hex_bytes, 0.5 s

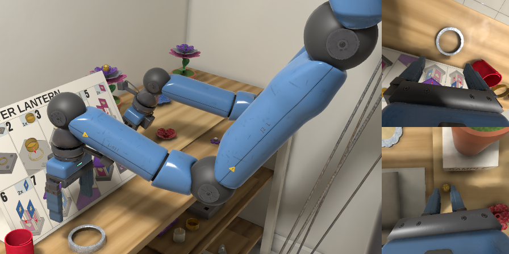R -151 675 1236, -40 90 18, 40 -1 92, 27. L -219 631 839, 0 100 0, -42 0 -91, 94. Base. Camera 720, 3 45 89, 100 -7 0

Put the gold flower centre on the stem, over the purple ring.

7E581E8DB7F57F880EB67800800800800800800000800800800
